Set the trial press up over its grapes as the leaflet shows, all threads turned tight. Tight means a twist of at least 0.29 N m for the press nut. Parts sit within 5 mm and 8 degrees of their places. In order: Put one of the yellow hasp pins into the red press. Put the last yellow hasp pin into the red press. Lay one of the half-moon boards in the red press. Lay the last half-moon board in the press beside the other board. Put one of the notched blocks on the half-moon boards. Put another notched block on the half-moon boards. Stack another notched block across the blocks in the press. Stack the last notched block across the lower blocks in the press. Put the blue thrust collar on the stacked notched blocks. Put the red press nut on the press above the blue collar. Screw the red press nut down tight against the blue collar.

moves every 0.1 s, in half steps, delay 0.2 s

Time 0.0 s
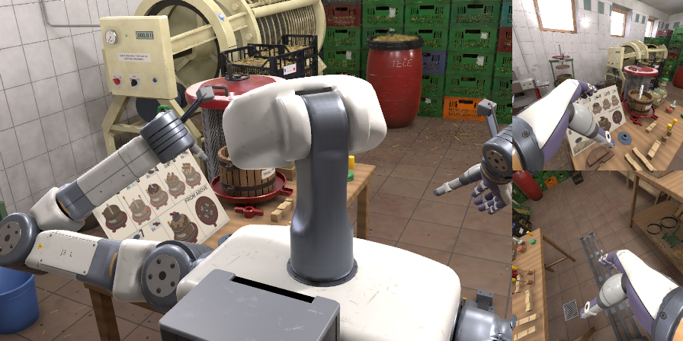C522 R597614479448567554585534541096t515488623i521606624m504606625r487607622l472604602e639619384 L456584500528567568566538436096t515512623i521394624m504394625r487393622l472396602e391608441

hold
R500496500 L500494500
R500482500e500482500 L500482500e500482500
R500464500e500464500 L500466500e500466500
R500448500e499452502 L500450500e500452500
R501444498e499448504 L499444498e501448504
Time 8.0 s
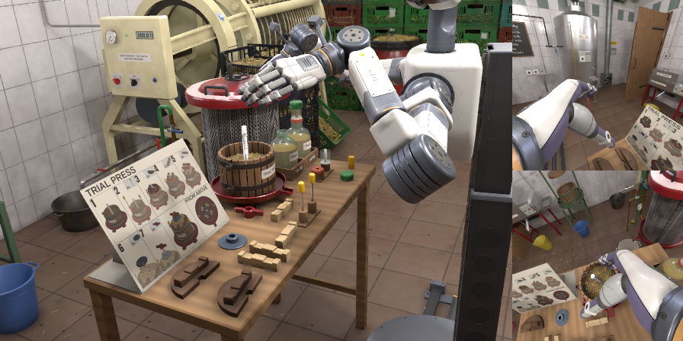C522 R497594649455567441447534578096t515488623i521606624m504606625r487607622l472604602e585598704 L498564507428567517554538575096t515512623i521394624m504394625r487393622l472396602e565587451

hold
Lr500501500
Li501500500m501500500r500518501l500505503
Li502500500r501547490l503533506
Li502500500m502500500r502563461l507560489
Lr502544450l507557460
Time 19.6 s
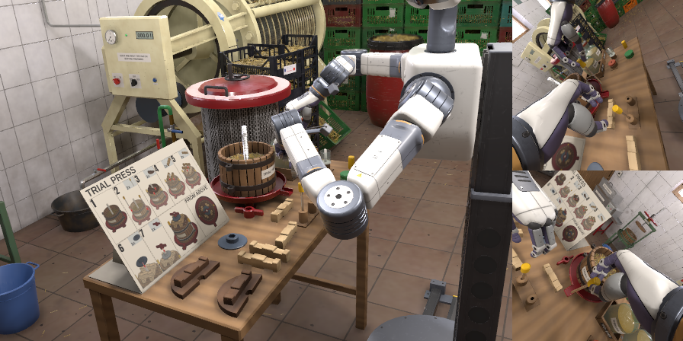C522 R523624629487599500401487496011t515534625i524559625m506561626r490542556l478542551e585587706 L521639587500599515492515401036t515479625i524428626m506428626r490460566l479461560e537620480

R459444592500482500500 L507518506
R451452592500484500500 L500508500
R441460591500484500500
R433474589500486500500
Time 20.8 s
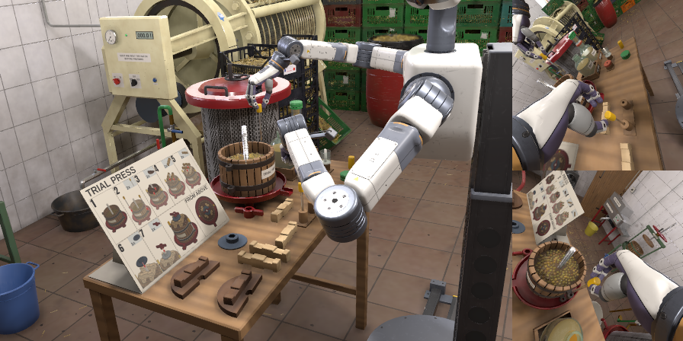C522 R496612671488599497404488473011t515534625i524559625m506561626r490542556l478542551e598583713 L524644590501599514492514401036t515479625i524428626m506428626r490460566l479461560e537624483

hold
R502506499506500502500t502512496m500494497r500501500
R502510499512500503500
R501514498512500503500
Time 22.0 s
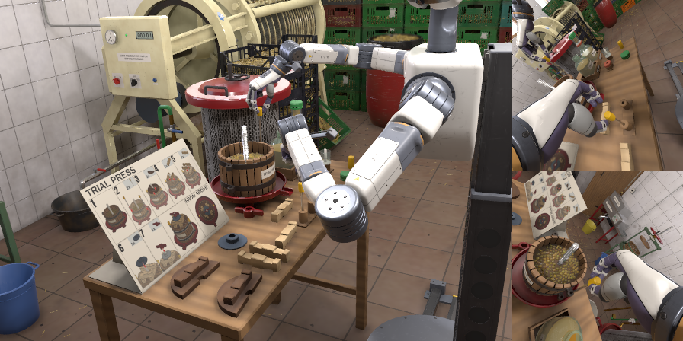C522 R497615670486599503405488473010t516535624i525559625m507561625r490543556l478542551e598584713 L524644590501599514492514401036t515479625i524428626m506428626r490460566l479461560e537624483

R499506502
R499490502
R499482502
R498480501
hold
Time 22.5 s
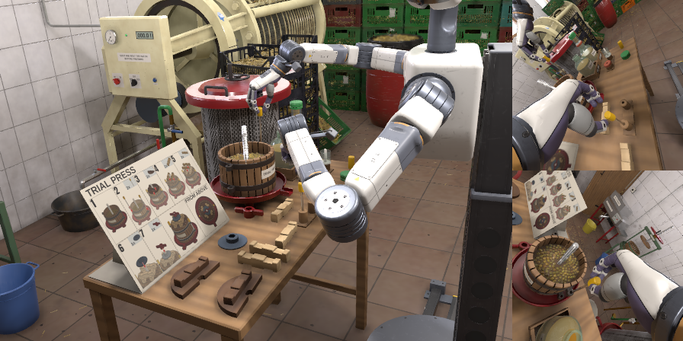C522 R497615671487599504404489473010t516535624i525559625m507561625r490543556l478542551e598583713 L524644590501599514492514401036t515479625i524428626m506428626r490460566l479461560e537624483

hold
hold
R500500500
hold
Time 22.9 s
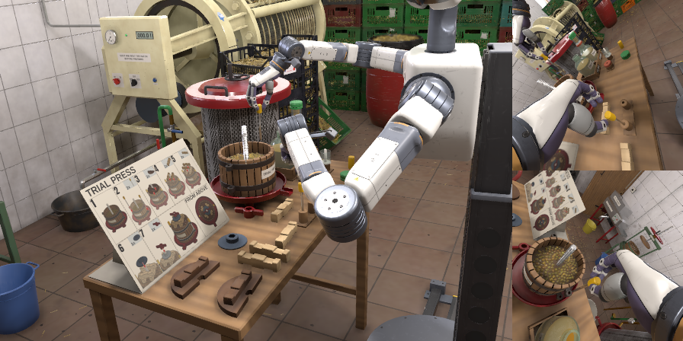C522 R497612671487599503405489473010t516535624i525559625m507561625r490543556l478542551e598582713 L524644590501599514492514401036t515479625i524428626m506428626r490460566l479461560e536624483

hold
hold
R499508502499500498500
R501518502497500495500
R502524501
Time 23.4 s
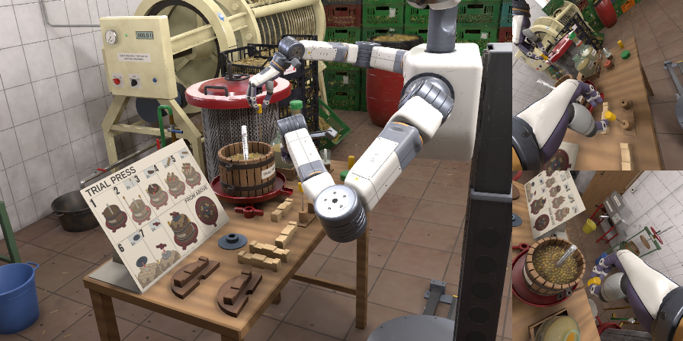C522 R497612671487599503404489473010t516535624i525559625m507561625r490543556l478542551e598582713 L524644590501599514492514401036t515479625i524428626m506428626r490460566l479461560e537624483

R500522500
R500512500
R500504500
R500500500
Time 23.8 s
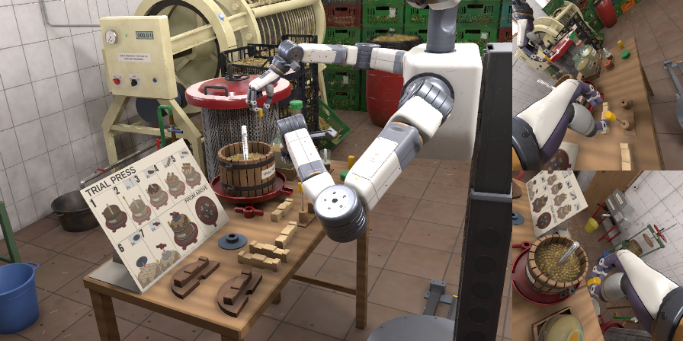C522 R497616671489599502404490473010t516535624i525559625m507561625r490543556l478542551e598584713 L524644590501599514492514401036t515479625i524428626m506428626r490460566l479461560e537624483

hold
hold
R500508500500510500500
R501518498500520500500
R501530498500530500500
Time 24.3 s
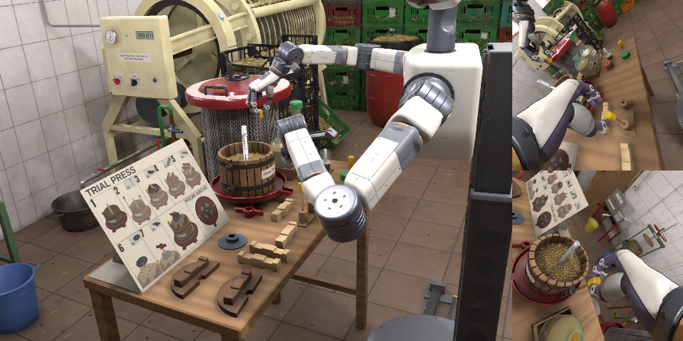C522 R497617671489599502404490473010t516535624i525559625m507561625r490543556l478542551e598584713 L524644590501599514492514401036t515479625i524428626m506428626r490460566l479461560e537624483

R499536498500540500500
R499542498500548500500
R499544496500550500500
R499544496500548500500
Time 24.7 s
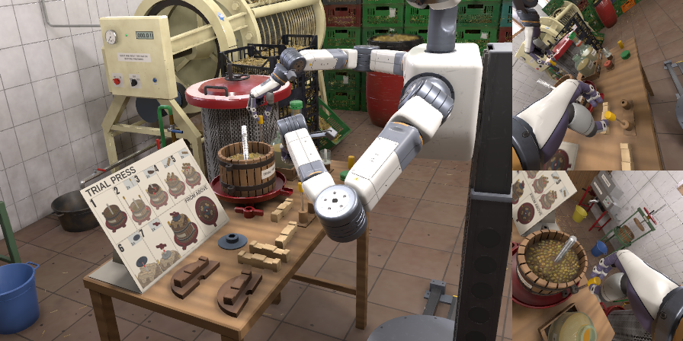C522 R497623671490599504401490496010t516535624i525559625m507561625r490543556l478542551e597585713 L524644590501599514492514401036t515479625i524428626m506428626r490460566l479461560e536624483

R499538498500542500500
R499532498502534501500
R501528498502526501500
R501528498500520500500
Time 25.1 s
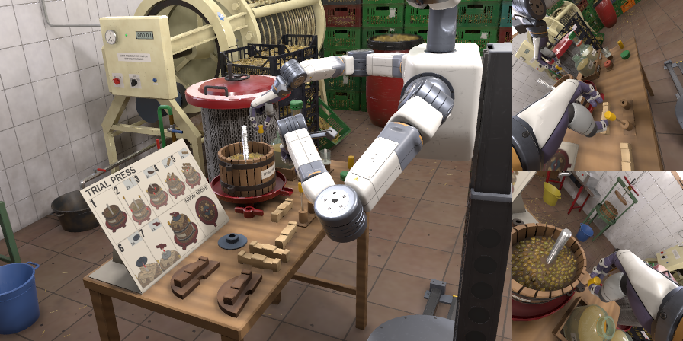C522 R496632670492599507404490528010t516535624i525559625m507561625r490543556l478542551e592589710 L524644590501599514492514401036t515479625i524428626m506428626r490460566l479461560e536624483

R500528500500514500500
R500530500500508500500
R502532501t500508498i499496499m499495498
R500522500t500503499i500499499m500498499
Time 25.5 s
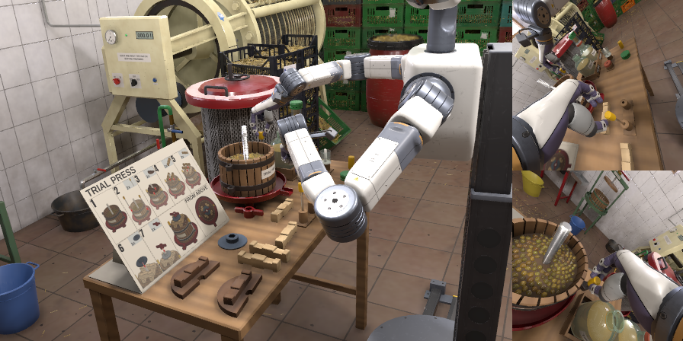C522 R496637670493599509409490540010t516535624i525559625m507561625r490543556l478542551e589592708 L524644590501599514492514401036t515479625i524428626m506428626r490460566l479461560e536624483

Rt500499500i500501500m500501500
R500502500t500497500i500504500m501504500
Rt500496500i500506500m500505500
Rt500490500i500512500m500511500r500498503l501498502
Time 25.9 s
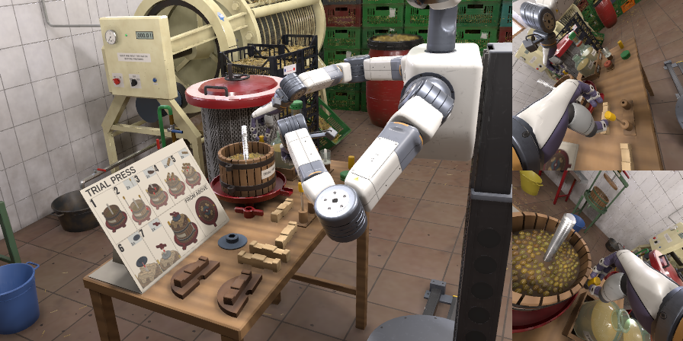C522 R497641670493599509409490541012t516533625i525560625m506561625r490543556l478542551e589594708 L524644590501599514492514401036t515479625i524428626m506428626r490460566l479461560e536624483

Rt500492500i500512500m500507500r500499503l501497503
Ri499507500m500503500r500498507l500498505
Ri499500500r500500504
Rr500500504l500500502
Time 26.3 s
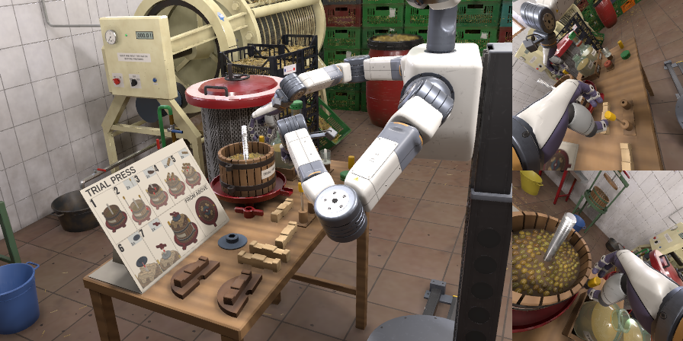C522 R497641670493599508409490540032t515524625i525572625m507571625r490542559l479539553e589594708 L524644590501599514492514401036t515479625i524428626m506428626r490460566l479461560e537624483

Rr500500502l501500502
Rr500500502
Rr500500502l501500502
Rl500500502
Rr500499501
Rr500499501
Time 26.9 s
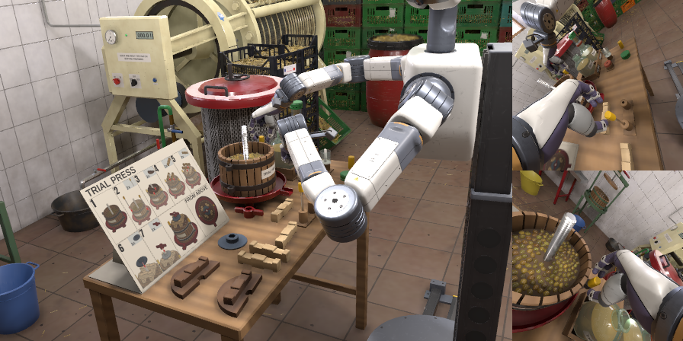C522 R497641670493599509409490540032t515523625i524570625m507570625r490541565l479539559e589594708 L524644590501599514492514401036t515479625i524428626m506428626r490460566l479461560e537624483

R500488500
R500466500
R508452500502496501500
R521452500504490501500
R539458501506480502500
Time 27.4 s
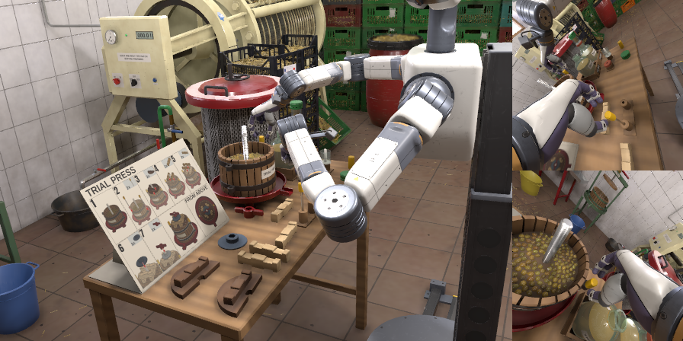C522 R497637670493599509409490540032t515523625i524570625m507570625r490540566l478539559e589592708 L524644590501599514492514401036t515479625i524428626m506428626r490460566l479461560e537624483

R551458504509470505500
R563458505510462509500
R567456505511454512500
R570454503511450512500
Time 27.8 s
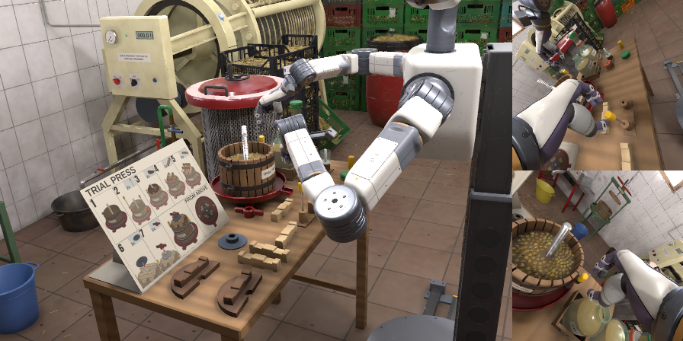C522 R503629671490599512405487528032t515523625i524570625m507570625r490540566l478539559e596588712 L524644590501599514492514401036t515479625i524428626m506428626r490460566l479461560e537624483

R566454502511450512500
R563456503509456511500
R559458504506462510500
R555462505502472509500
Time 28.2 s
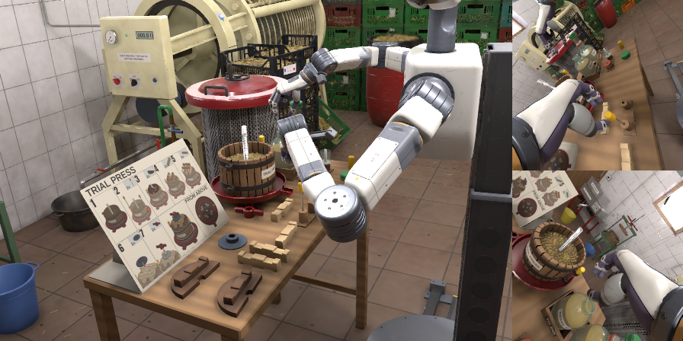C522 R518619671476596514403477490032t515523625i524570625m507570625r490540566l478539559e616585719 L524644590501599514492514401036t515479625i524428626m506428626r490460566l479461560e537624483

R549468504500482506500
R537476502501490502500 L499510502
R518486501 L501528504498500499500
R506494502 L501542504
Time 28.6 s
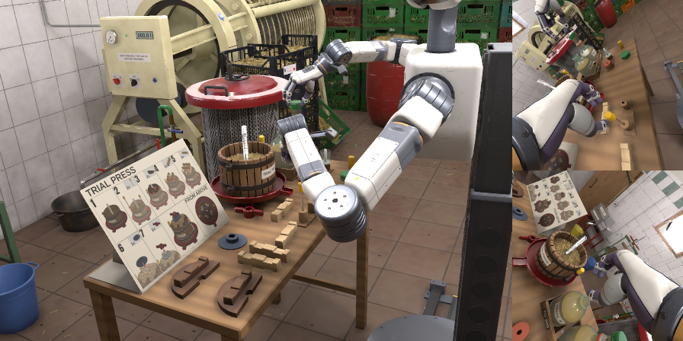C522 R529611672468594512408472473032t515523625i524570625m507570625r490540566l478539559e632582721 L524644590501599514492514401036t515479625i524428626m506428626r490460566l479461560e537624483

L499544502
L500532500t500494500i500506500m500506500
L500516500
Li500506500m500506500
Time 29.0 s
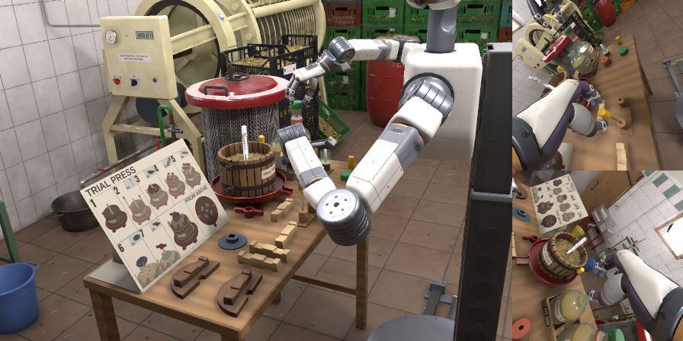C522 R530610672468594512408472471032t515523625i524570625m507570625r490540566l478539559e635582721 L524652590502599513492513401036t515479625i524428626m506428626r490460566l479461560e538626484

L500500500t500495500i500506500m500506500
Lt500495500i500506500m500506500
Lt500495500i500506500m500506500
Lt500495500i500506500m500506500
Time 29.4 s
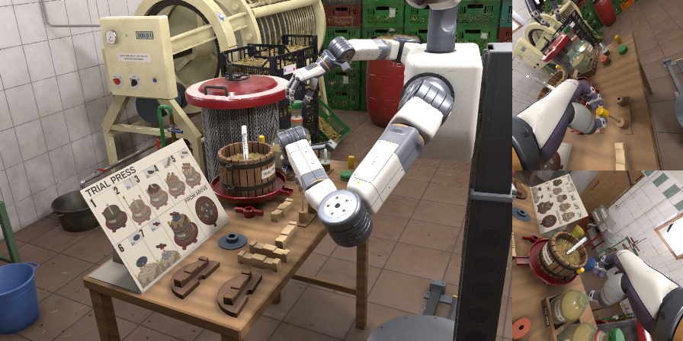C522 R530610672468594512408472472032t515523625i524570625m507570625r490540566l478539559e635582721 L524653590501599514492514401022t515472625i524435626m506435626r490460566l479461560e539627483

Lt499500500i500502500m500506500
Li500501499m500506499
Lt500494499i499504499m500502499r500500499
Lt501488497i499506498m500502498r500500497l500500498
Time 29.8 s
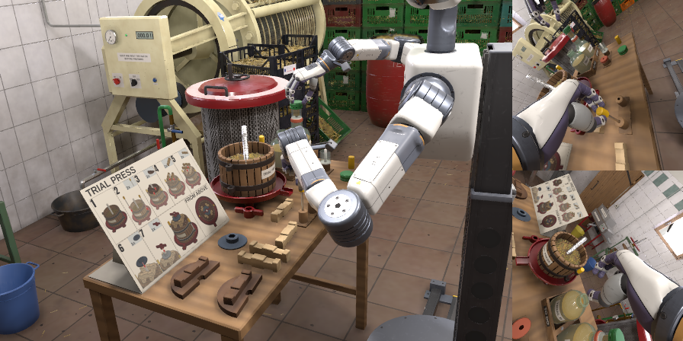C522 R530610672468594512408472472032t515523625i524570625m507570625r490540566l478539559e635582721 L524653590501599514492514401013t515470625i524440626m506443626r490460566l479461560e539627483

Li499505499m500501499l501500497
Li499506498m500503498r500500497
Lr500500497l501499497
Lm500504498
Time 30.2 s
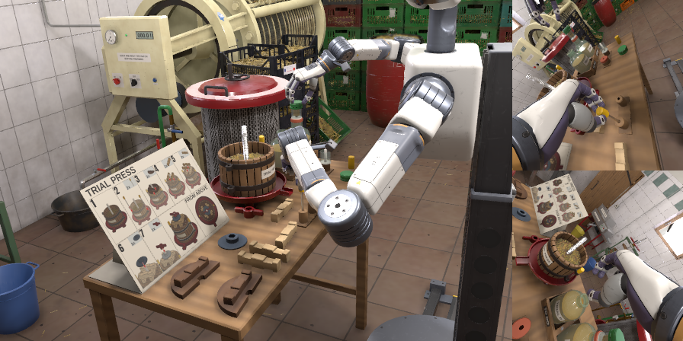C522 R530610672468594512408472472032t515523625i524570625m507570625r490540566l478539559e635582721 L524653590501599513492514401011t515468625i524441626m506443626r491460564l479461558e539627483

Lr499500497l500500498
Lt501490497r499500497l500500498
L500496500i499507498l500500498
L500472500t502489497r500499497l500499498
L500446500l500499498
L498430501
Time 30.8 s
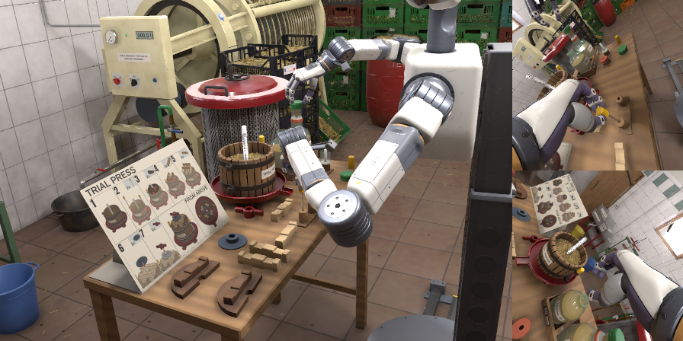C522 R530610672468594512408472472032t515523625i524570625m507570625r490540566l478539559e635582721 L524653590501599513492514401011t515468625i524441626m506443625r490460559l479460554e539627483

L493430504500498500500r500499499l500499498
L474438518500494500500t501488497
L454448531500490500500r500499499
L428454540500486500500i498508497m500504498r500499499
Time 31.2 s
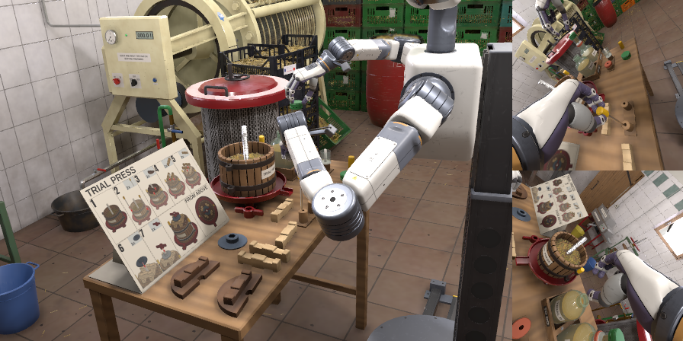C522 R530610672468594512408472472032t515523625i524570625m507570625r490540566l478539559e635582721 L524642590501599514492514401011t515468625i524441626m506443625r490459557l478459552e535623485

L413452544500480500500
L406452544498476499500t502488496
L405450542498474501500t502487496r499499500
L406448540499474502500
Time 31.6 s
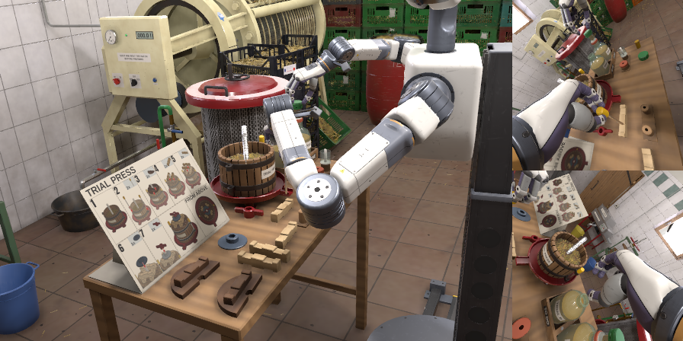C522 R530610672468594512408472472032t515523625i524570625m507570625r490540566l478539559e635582721 L510630598500599514502514401011t515468625i524441626m506443625r490458556l478458551e526621496

L404444539499472502500
L406446544500472500500
L411452551500474500500
L417460558499478502500
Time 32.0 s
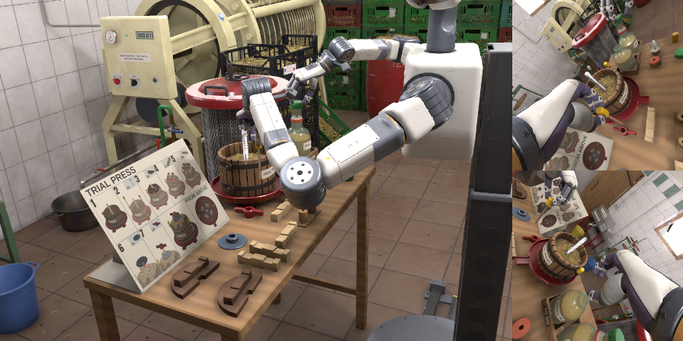C522 R530610672468594512408472472032t515523625i524570625m507570625r490540566l478539559e635582721 L491620606498599512520512403011t515468625i524441626m506443625r489457556l478458551e518615509

L425468558499482502500
L443484548499488502500
L459500536
L478508519
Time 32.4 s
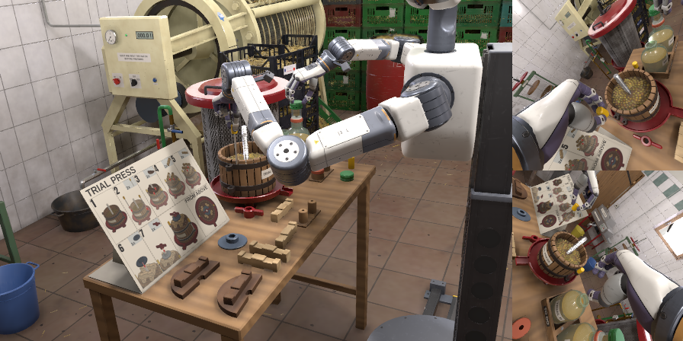C522 R530610672468594512408472472032t515523625i524570625m507570625r490540566l478539559e635582721 L474611617497599511535512407011t515468625i524441626m506443625r489457556l478458551e512606524

L490508506
L498506499
L500502500500498500500
hold
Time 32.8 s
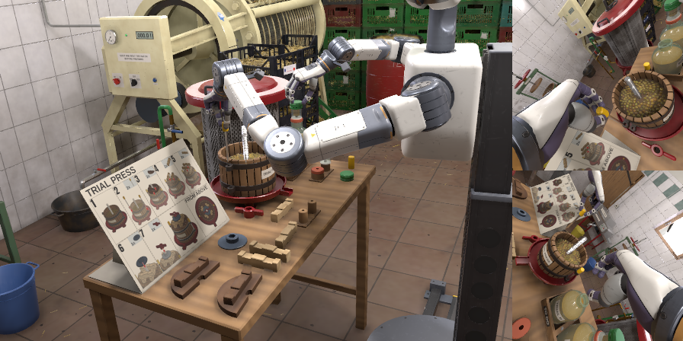C522 R530610672468594512408472472032t515523625i524570625m507570625r490540566l478539559e635582721 L468611622496599511537512408011t515468625i524441626m506443625r489457556l478458551e511605530

hold
hold
hold
L501512498504500501500
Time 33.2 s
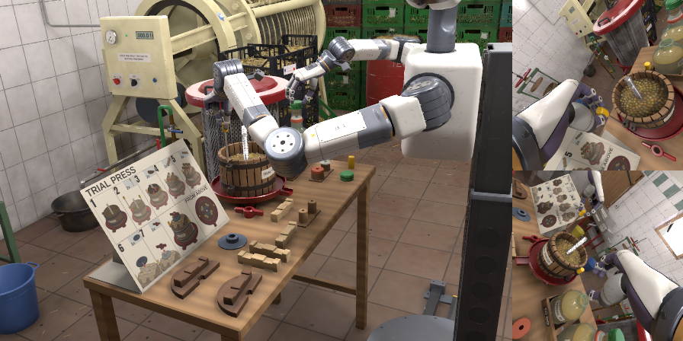C522 R530610672468594512408472472032t515523625i524570625m507570625r490540566l478539559e635582721 L468612622496599511538512408011t515468625i524441626m506443625r489457556l478458551e511605530

L501524498506500502500
L500528500506500502500e505516483
L500522500e503510490
L500514500
hold
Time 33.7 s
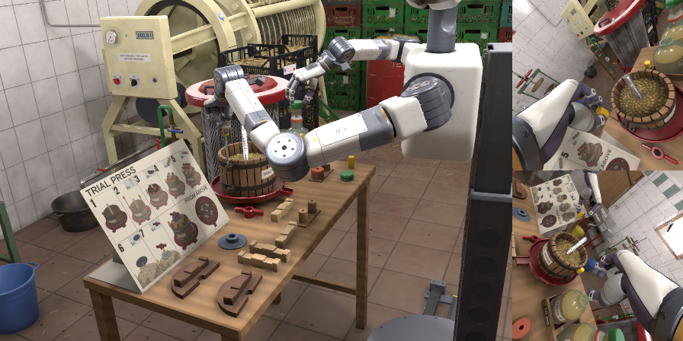C522 R530610672468594512408472472032t515523625i524570625m507570625r490540566l478539559e635582721 L468615622495599514538515409011t515468625i524441626m506443625r489457556l478458551e512608528

hold
hold
L500508500500490500500t503487496i498509497
L500518500500480500500
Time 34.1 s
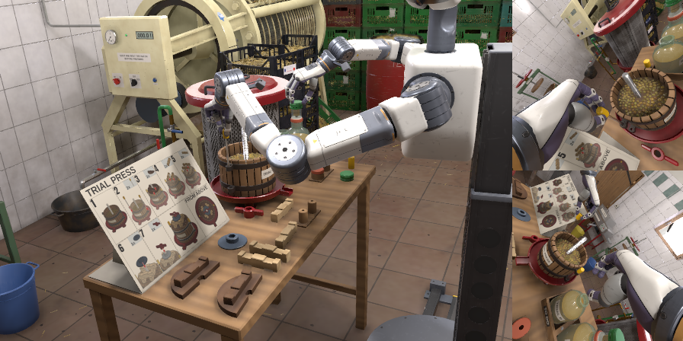C522 R530610672468594512408472472032t515523625i524570625m507570625r490540566l478539559e635582721 L468617622495599514538515409011t515468625i524441626m506443625r489457556l478458551e513609527

L502528501500468500500
L502534501500460500500
L502542501500452500500
L502546501500448500500m500503499
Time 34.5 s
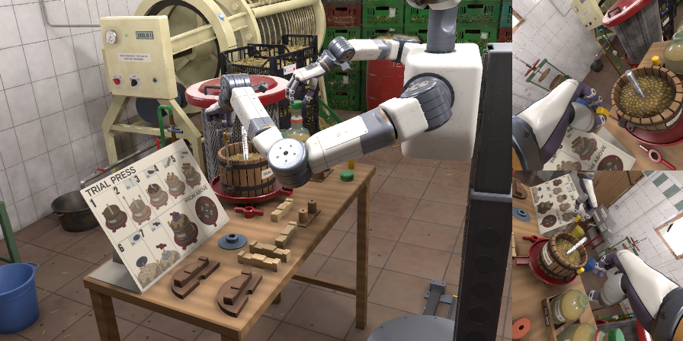C522 R530610672468594512408472472032t515523625i524570625m507570625r490540566l478539559e635582721 L468620622493599513549515414011t516468625i524441626m506443625r489457556l478458551e513611526

L501542502500450500500
L501540502500454500500
L500532500500462500500
L502530501500470500500
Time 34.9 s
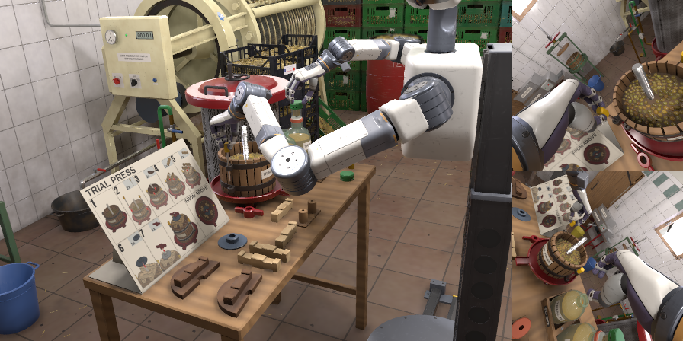C522 R530610672468594512408472472032t515523625i524570625m507570625r490540566l478539559e635582721 L468630622489599510578515439011t516468625i524441626m507443625r489457556l478458551e515616527

L500528500500478500500
L502528501500484500500
L500530500
L500534500t501491497i499507497m500502499
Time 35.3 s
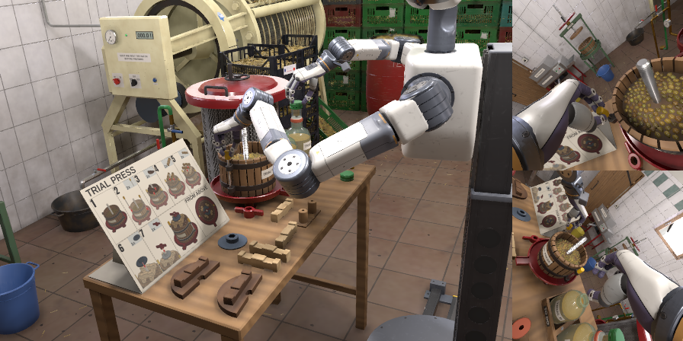C522 R530610672468594512408472472032t515523625i524570625m507570625r490540566l478539559e635582721 L468636622487599508588515455011t516468625i524441626m507443625r489457556l478458551e517620531

L500522500t500497499i500502499m500501499
Lt500501500i500499500m500499500
Lt500503500i499497500m500497500
Lt500505500i500495500m500495500
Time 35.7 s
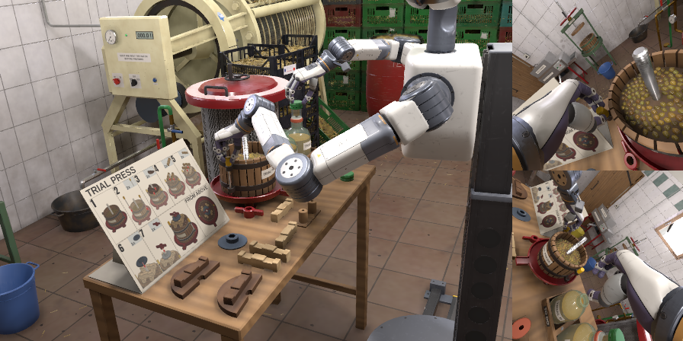C522 R530610672468594512408472472032t515523625i524570625m507570625r490540566l478539559e635582721 L468641622487599508589515457012t516469624i525440626m507443625r489457556l478458551e519623531

Lt500509500i500490500m500487500r500502503l500501504
Lt500505500i500492500m500490500r500501503l500501503
Li499496500m500494500r500502507l501502506
Lt499499500r500500504l501501502
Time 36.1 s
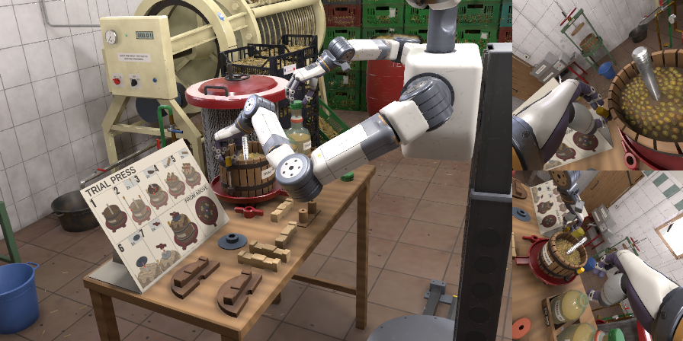C522 R530610672468594512408472472032t515523625i524570625m507570625r490540566l478539559e635582721 L468641622487599507589515457027t516475625i524433626m507434625r490458558l478459552e519623531

Lr500500503l501502503
Lr500500502l501501503
hold
Lr500500502
Lr500500502
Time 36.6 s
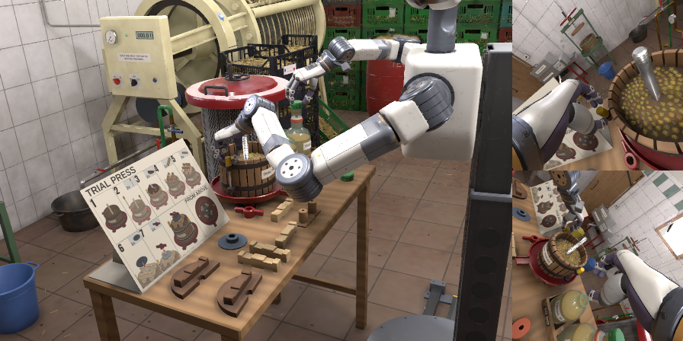C522 R530610672468594512408472472032t515523625i524570625m507570625r490540566l478539559e635582721 L468641622487599507589515457030t515476625i523431626m507431625r490459563l479461557e519623531

Ll500499501
Lr500501501
L500488500
L500466500e489478503
L500454494500502500500t500506500i500494500m500494500
L499462481500508500500
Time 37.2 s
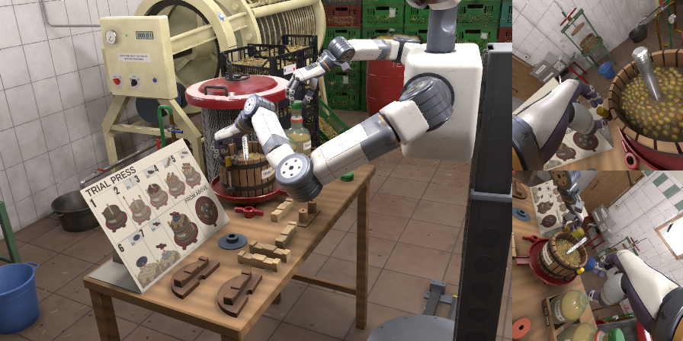C522 R530610672468594512408472472032t515523625i524570625m507570625r490540566l478539559e635582721 L468640622487599507589515457030t515475625i523431626m507431625r490460566l479461560e519622531

L501476467501518498500
L500486456501528498500
L500496442501540498500
L501504430501550496500
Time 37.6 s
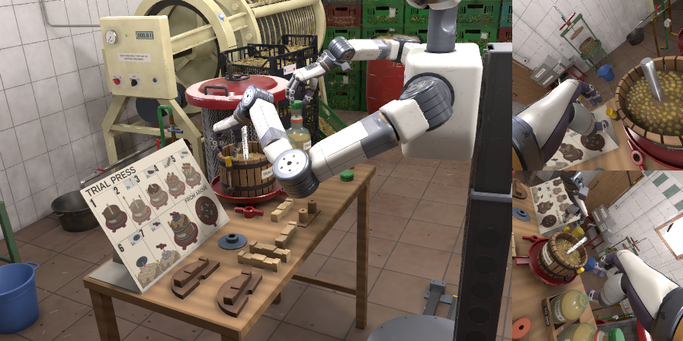C522 R530610672468594511408472472032t515523625i524570625m507570625r490540566l478539559e635582721 L468633619488599508586515452041t515481625i523425626m507425625r490460566l479461560e517619527

L503510418502556494500
L501514415502560494500
L503518418502562494500
L502518421503562497500
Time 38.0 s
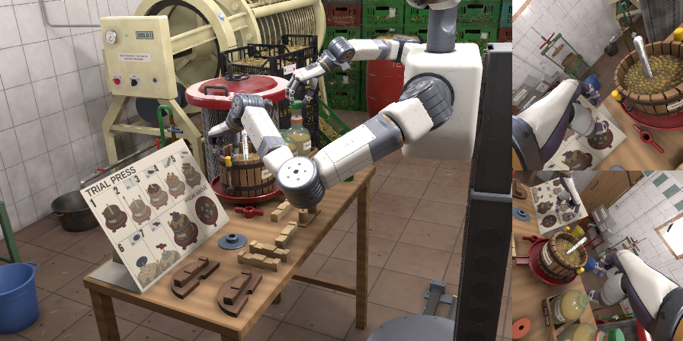C522 R530610672468594511408472472032t515523625i524570625m507570625r490540566l478539559e635582721 L469633605493599512567513427041t515481625i523425626m507425625r490460566l479461560e519618510

L502522426501562496500
L504524428499564496500
L505524431500564494500
L504524435500564494500
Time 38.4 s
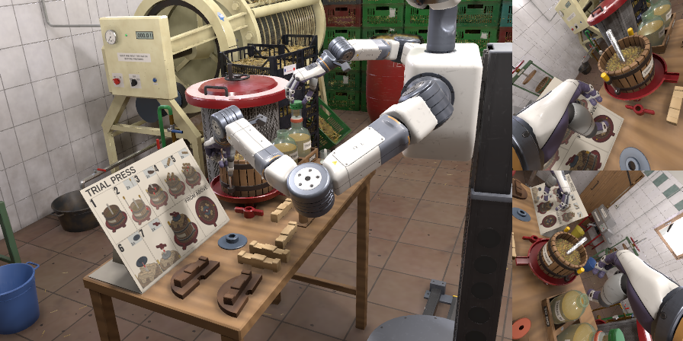C522 R530610672468594512408472472032t515523625i524570625m507570625r490540566l478539559e635582721 L470637589501599514531513406041t515481625i523425626m507425625r490460566l479461560e523616498

L505524439497564495500
L506524441497564497500
L506524441497562497500
L506524441497562497500
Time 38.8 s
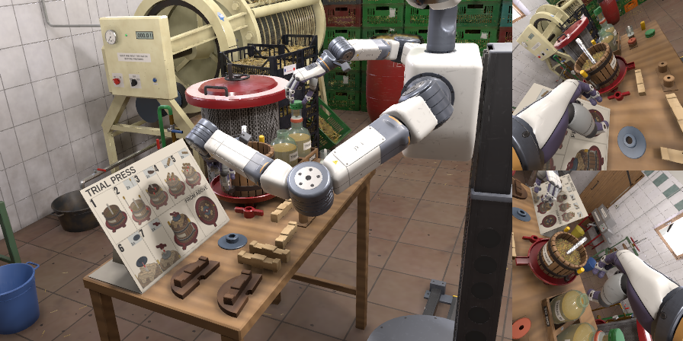C522 R530610672468594512408472472032t515523625i524570625m507570625r490540566l478539559e635582721 L471642575511599511487512402041t515481625i523425626m507425625r490460566l479461560e522615499

L508524444495562496500
L508526442494564498500e477472529
L508526442494564498500e480460519
L509524440494564498500e482454513
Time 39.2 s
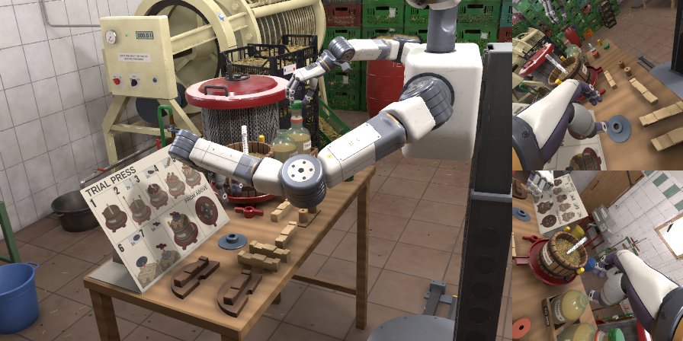C522 R530610672468594512408472472032t515523625i524570625m507570625r490540566l478539559e635582721 L473647563516599503447511416041t515481625i523425626m507425625r490460566l479461560e519613504

L510524436494564500500e483454508
L508524434494562500500e485450502
L510524430496562501500e488444492
L511526426496562501500e494452486
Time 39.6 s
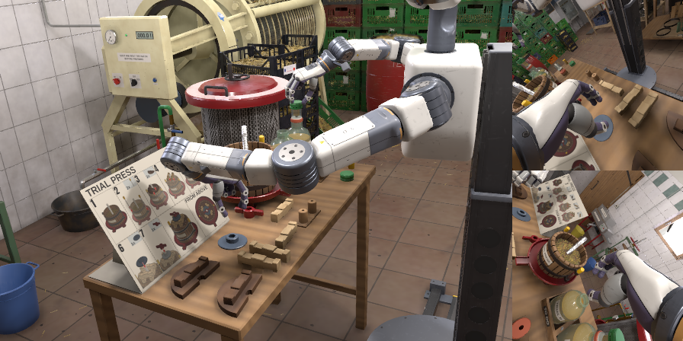C522 R530610672468594512408472472032t515523625i524570625m507570625r490540566l478539559e635582721 L475652551516599493416509447041t515481625i523425626m507425625r490460566l479461560e515604507

L512528422496562501500e497466482
L513530418494562500500e503472476
L511528418496560501500e507468469
L511528418496556501500e510468463
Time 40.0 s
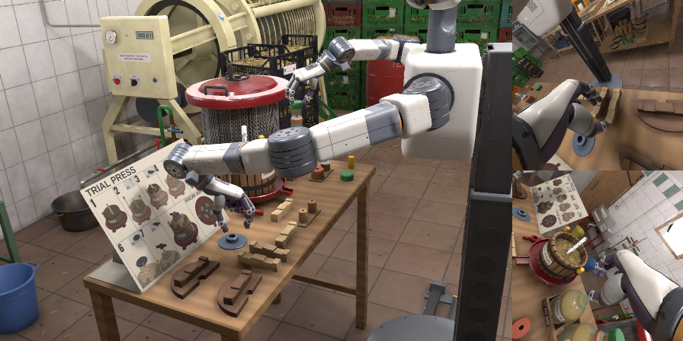C522 R530610672468594512408472472032t515523625i524570625m507570625r490540566l478539559e635582721 L476656537511598485402508482041t515481625i523425626m507425625r490460566l479461560e514595504

L509530424498550501500e513480462
L509532432498540501500
L507532448498526501500
L504538464
